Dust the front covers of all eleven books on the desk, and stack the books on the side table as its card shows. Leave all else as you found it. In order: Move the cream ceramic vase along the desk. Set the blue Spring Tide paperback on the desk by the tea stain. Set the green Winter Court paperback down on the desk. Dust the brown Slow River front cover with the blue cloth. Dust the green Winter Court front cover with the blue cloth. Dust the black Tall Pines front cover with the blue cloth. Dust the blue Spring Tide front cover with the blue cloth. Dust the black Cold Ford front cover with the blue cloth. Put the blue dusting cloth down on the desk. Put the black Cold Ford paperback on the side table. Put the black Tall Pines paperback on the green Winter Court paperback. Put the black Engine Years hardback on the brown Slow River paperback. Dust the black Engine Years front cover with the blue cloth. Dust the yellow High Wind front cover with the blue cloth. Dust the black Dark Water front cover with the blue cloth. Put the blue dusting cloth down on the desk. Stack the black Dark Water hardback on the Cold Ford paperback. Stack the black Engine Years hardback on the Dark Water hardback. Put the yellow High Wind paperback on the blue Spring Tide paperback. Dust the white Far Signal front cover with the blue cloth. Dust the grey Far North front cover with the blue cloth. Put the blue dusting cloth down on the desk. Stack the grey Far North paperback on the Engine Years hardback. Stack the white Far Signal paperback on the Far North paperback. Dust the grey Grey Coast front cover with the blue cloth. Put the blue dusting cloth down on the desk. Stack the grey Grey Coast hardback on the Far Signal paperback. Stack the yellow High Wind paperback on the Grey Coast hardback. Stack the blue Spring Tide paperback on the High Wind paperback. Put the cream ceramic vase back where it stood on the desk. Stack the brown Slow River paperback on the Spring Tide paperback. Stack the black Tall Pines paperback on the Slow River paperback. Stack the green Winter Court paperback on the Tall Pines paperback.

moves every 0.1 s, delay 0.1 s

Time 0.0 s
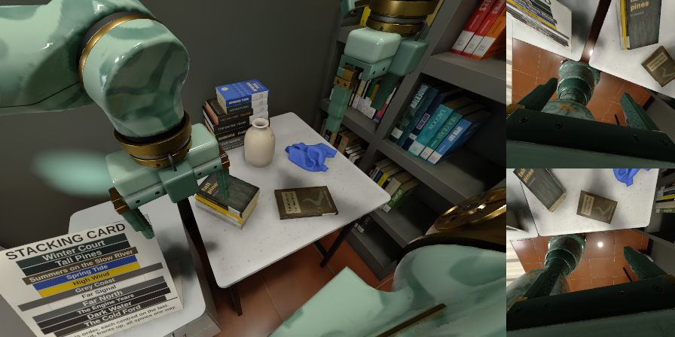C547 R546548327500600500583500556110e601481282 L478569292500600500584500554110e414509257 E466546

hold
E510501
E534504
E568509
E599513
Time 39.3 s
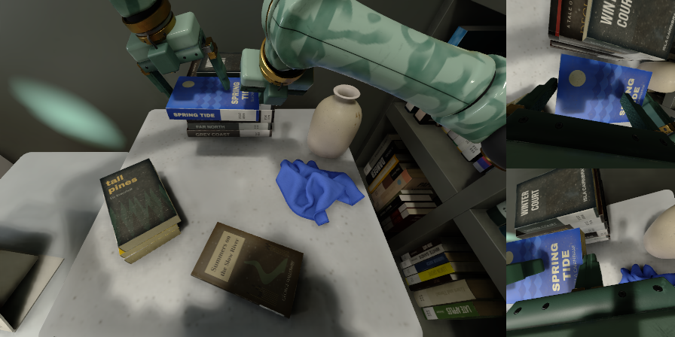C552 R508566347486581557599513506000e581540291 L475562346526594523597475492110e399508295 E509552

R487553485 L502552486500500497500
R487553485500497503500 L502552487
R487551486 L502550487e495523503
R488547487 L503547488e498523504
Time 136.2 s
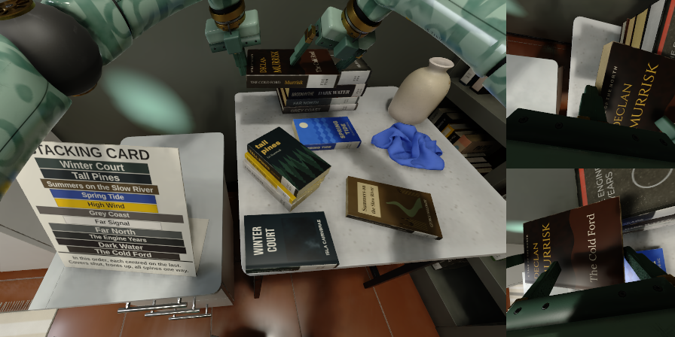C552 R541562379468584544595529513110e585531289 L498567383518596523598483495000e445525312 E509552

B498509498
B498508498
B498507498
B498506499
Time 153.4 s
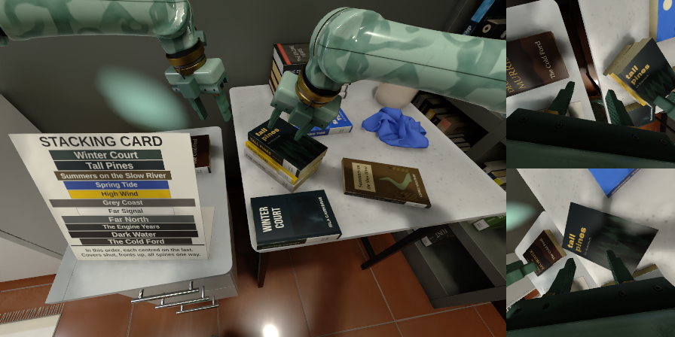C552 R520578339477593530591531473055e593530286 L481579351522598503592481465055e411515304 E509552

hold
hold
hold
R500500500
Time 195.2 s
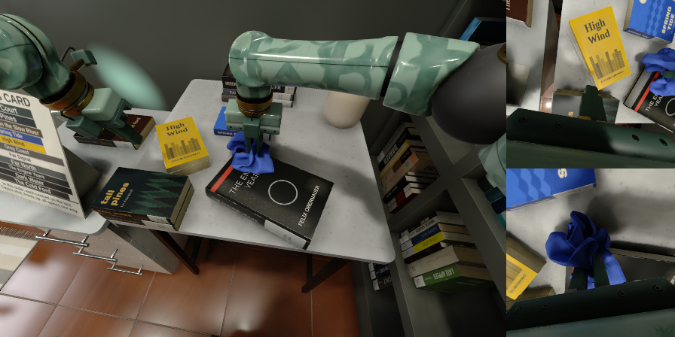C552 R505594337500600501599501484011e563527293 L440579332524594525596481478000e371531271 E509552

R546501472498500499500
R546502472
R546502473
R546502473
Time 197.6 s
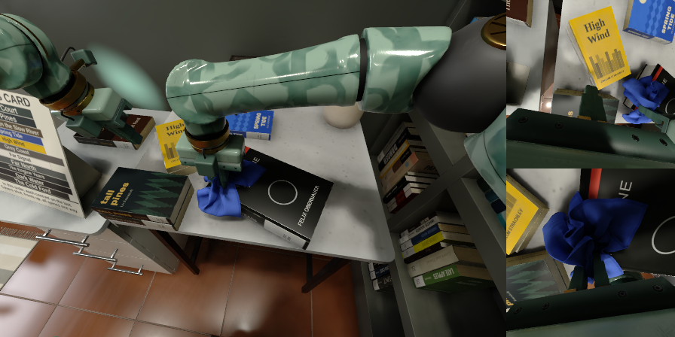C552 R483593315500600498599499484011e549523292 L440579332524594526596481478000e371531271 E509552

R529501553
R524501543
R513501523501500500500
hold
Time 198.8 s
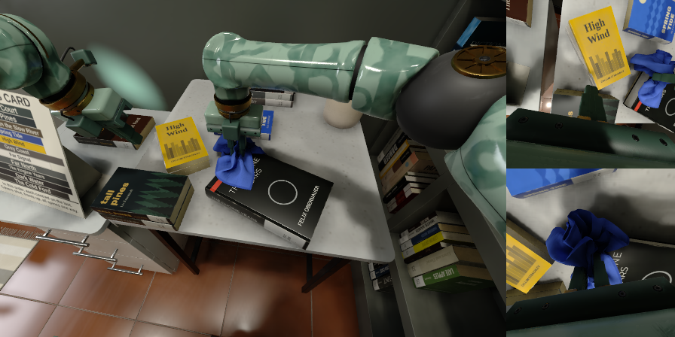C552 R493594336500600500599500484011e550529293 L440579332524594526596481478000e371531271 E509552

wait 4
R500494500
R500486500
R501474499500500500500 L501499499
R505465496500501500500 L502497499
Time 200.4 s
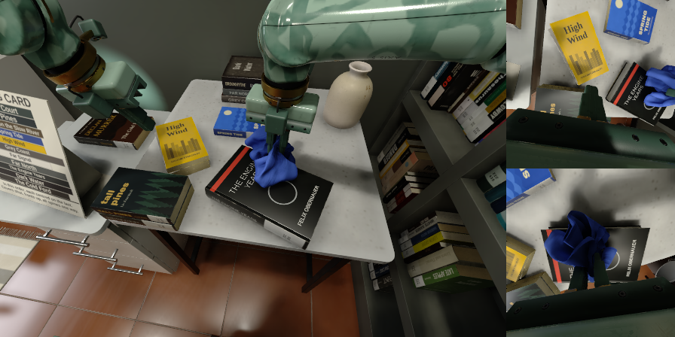C552 R516578323500600501594500467011e579513288 L452567331524594526596481479000e377523279 E509552

R509501494 L504495499
hold
hold
hold
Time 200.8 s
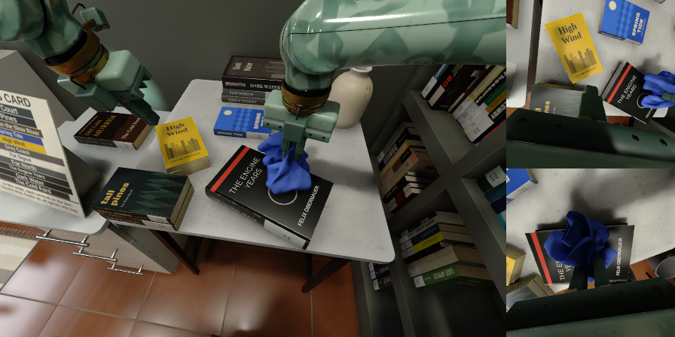C552 R521579319500600500593500463011e584512286 L455564330524593526596481479000e378522280 E509552

hold
B502502501
B504504503
B506506504
B508508506
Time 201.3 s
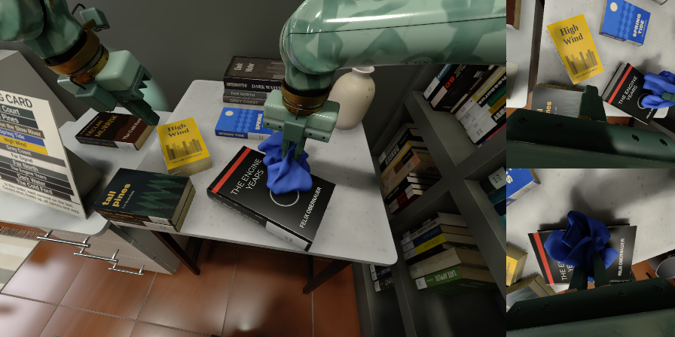C552 R521579319500600500593500463011e585512285 L455564330525593526596481479000e379522280 E509552

B511510507
B513512509
L500500500 B514513510
B516515511
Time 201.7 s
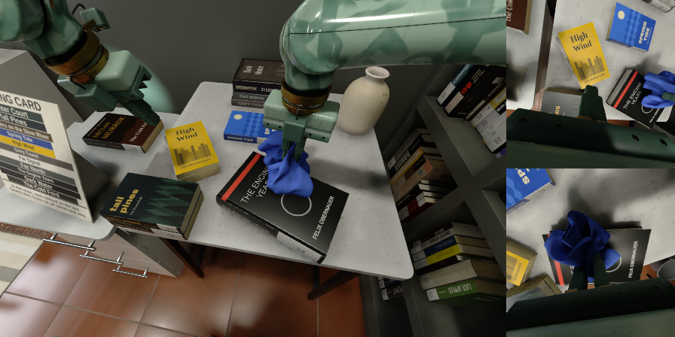C552 R521579319500600500593500463011e585512285 L455564330524593526596481479000e379522280 E509552

B518517512
B519518513
B520519514
B521520514
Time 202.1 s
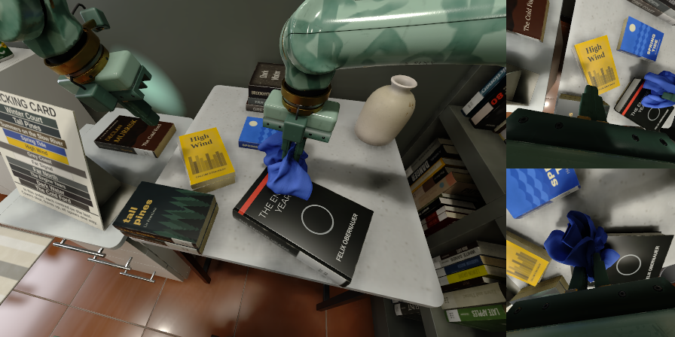C552 R521579319500600500593500463011e585512284 L455564330525593526596481479000e380522280 E509552

B521521515
B522521516
B522522516
B522522515
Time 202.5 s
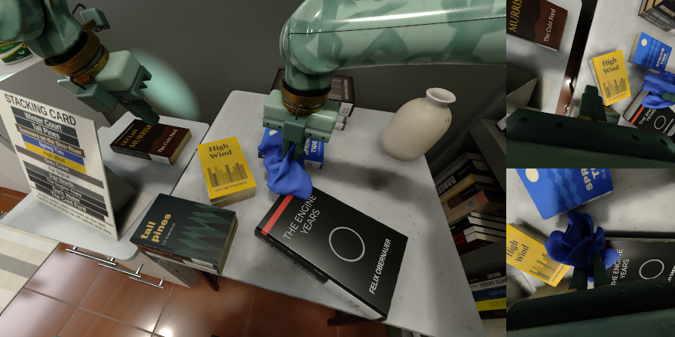C552 R521579320500600500593500463011e586512284 L455564330525593526596481479000e380522280 E509552

B522521515
B522521515
B521520515
B521520514
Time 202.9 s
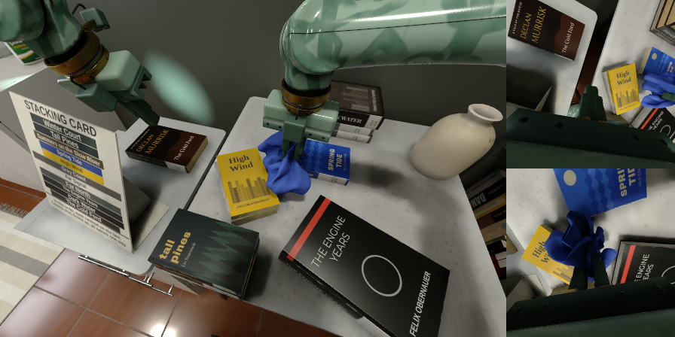C552 R521579319500600500593500463011e585512284 L455564330525593526596481479000e380522280 E509552

B520519513
B518517512
B516515512
B515514511
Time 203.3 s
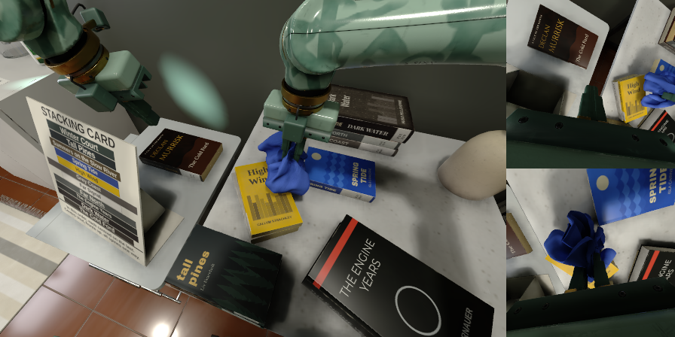C552 R521579319500600500593500462011e585512284 L455564330525593526596480479000e379522280 E509552

B513513509
B511511507
B509508506
B507506505
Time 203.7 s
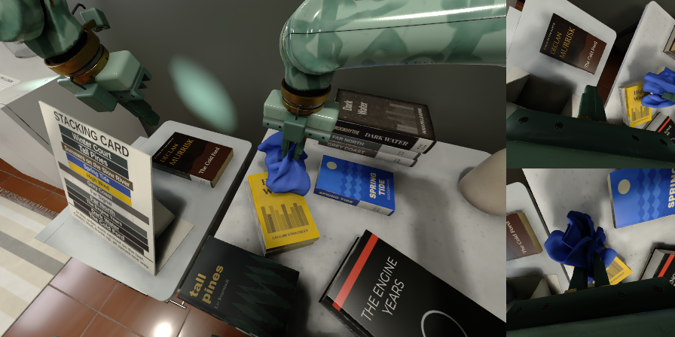C552 R521579319500600500593500462011e585512285 L455564330525593526596480479000e379522280 E509552

B505505503
hold
hold
hold
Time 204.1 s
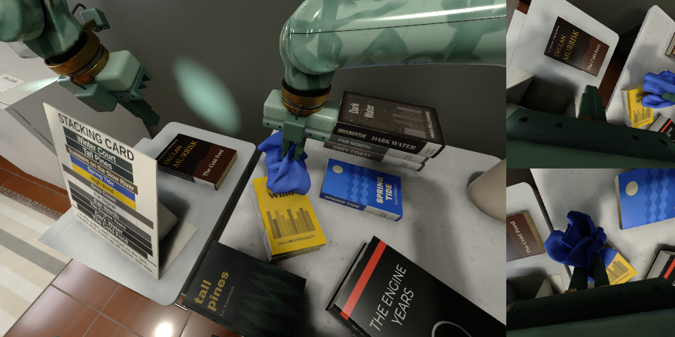C552 R521579319500600500593500462011e584512286 L455564330525593526596480479000e379522280 E509552

R500502498 L500499498
R499507498 L499500497
R500517498
R500525498
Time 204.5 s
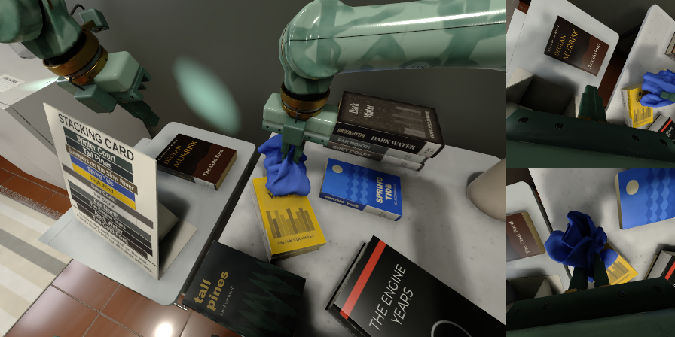C552 R521581319500600500593500462011e584513286 L455564329525593526596481479000e378522280 E509552

R500528499 L501499500
R500525499
R500519499
R500513500
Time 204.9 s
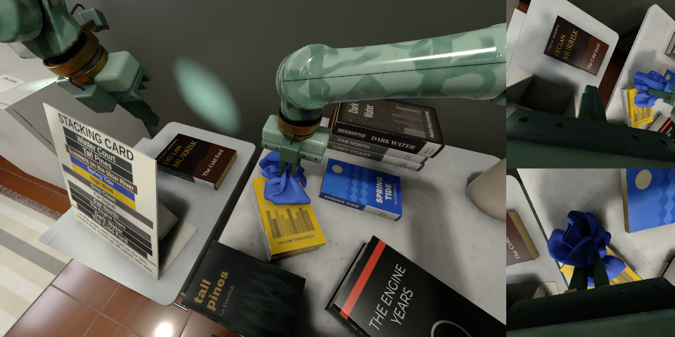C552 R521592319500600500593500462011e584519288 L455564329525593526596481479000e378522280 E509552

R500507500
hold
hold
R501500498
R503501481
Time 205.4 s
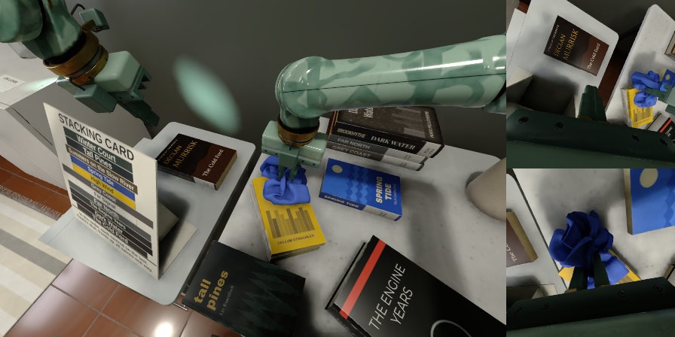C552 R521595319500600500593500462011e584521289 L455564329525593526596481479000e378522280 E509552

R507501460
R510500447
R512501445
R512501445498500500500
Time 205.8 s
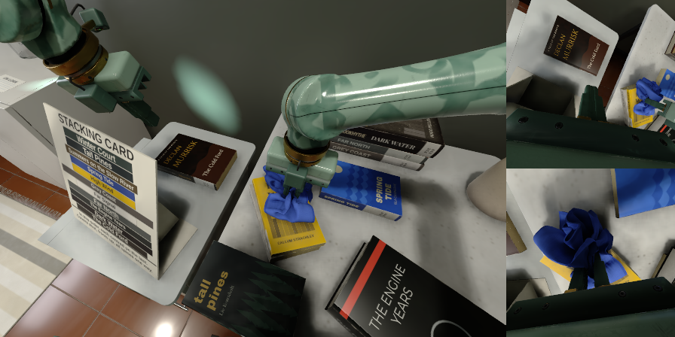C552 R523595303500600502593501462011e591517285 L455564329525593526596480479000e378522280 E509552

R511501447
R495501459
R474501478
R470501507
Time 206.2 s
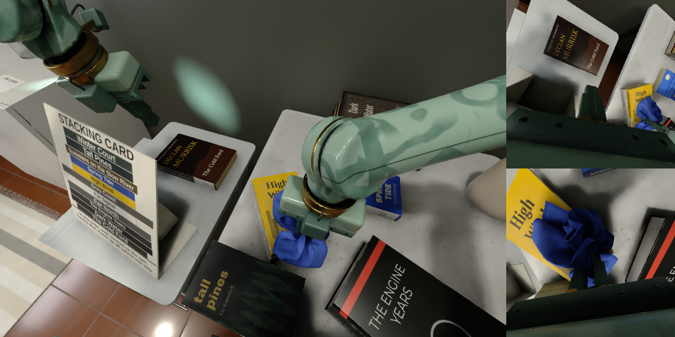C552 R525595286500600501593501462011e592514283 L455564329525593526596481479000e378522280 E509552

R478501534
R487501550
R489501554
R489501554
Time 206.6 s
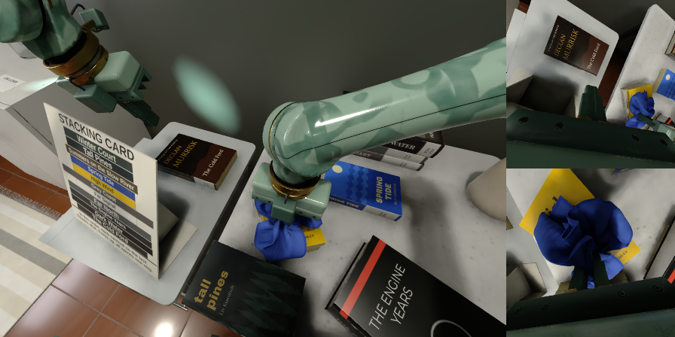C552 R515595297500600499593499462011e583516288 L455564329524593526596481479000e378522280 E509552

R489501552
R502501538
R518501521
R529501510
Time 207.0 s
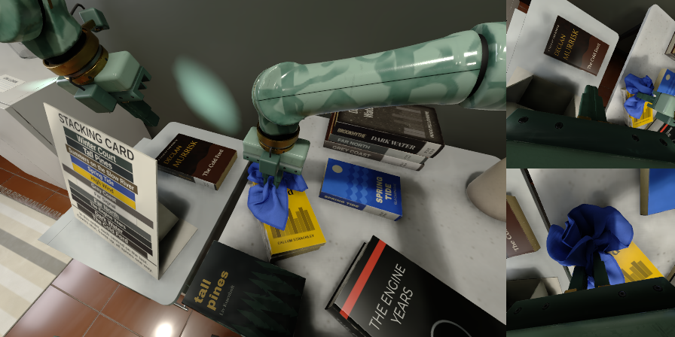C552 R513595316500600499593499462011e577520290 L455564329525593526596481479000e378522280 E509552

R531501505
R525501486
R517502463
R513501449
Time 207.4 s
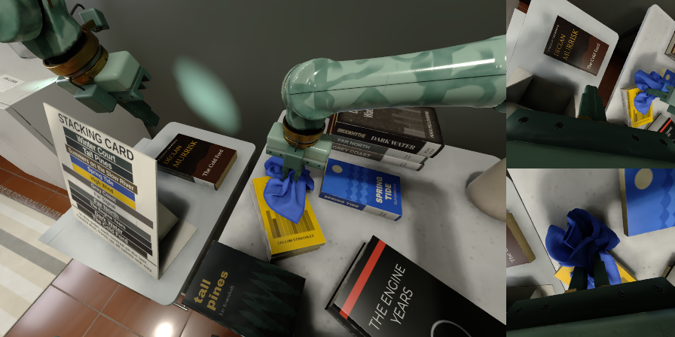C552 R524595317500600500593501462011e587520287 L455564329525593526596480479000e378522280 E509552

R513501445
R513502445
R511501446
R496501459
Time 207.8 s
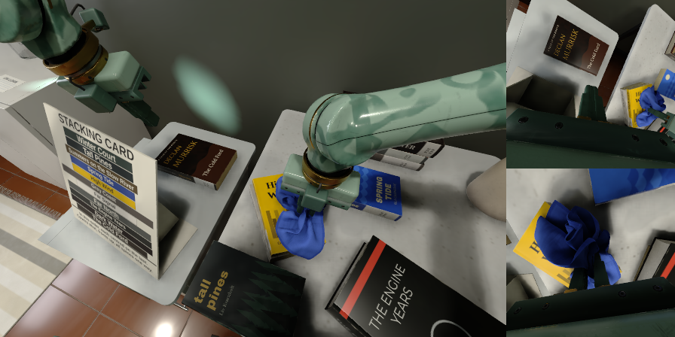C552 R529595296500600502593501462011e596516282 L455564329525593526596480479000e378522280 E509552

R477502477
R465502488 L499500500
R462501493
R470501511
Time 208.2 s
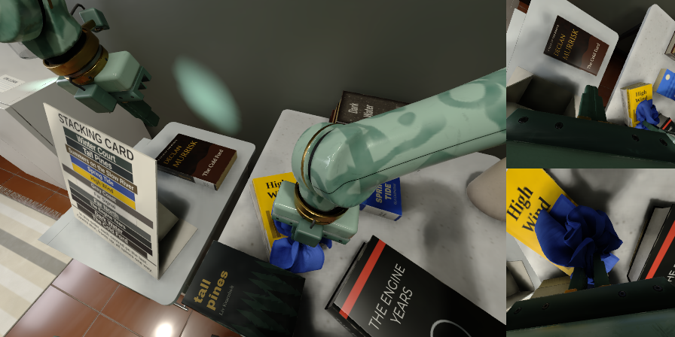C552 R522595285501600501593499462011e588512285 L455564329525593526596481479000e378522280 E509552

R480501534
R487501550
R489501554
R489501554
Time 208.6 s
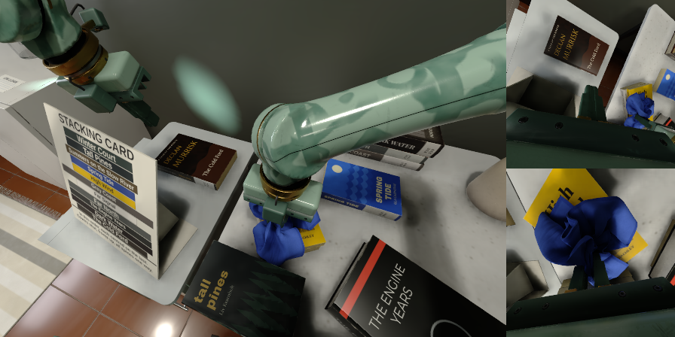C552 R512595296500600499593500462011e579514288 L455564329524593526596481479000e378522280 E509552

R490501553
R504501539
R524501521
R537501511
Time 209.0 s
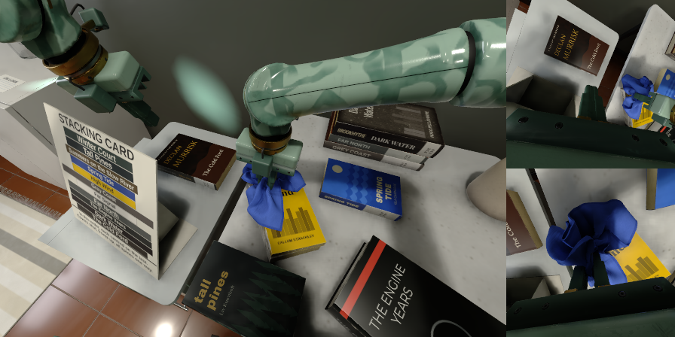C552 R510595316500600499593499462011e575519291 L455564329525593526596481479000e378522280 E509552

R538501508
R526501505
R512501502
R504501500
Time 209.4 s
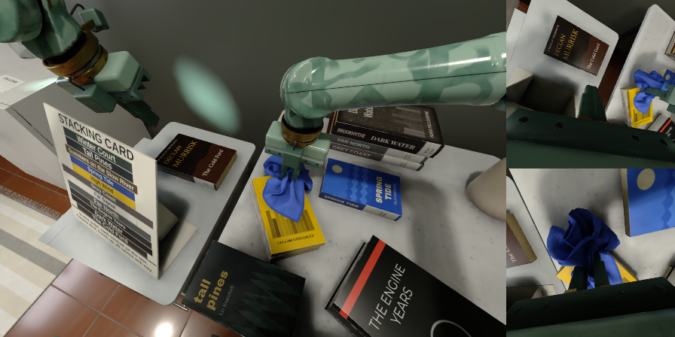C552 R523595319499600500593501462011e585520288 L455564329525593526596481479000e378522280 E509552

hold
hold
hold
R500493500
R501484500
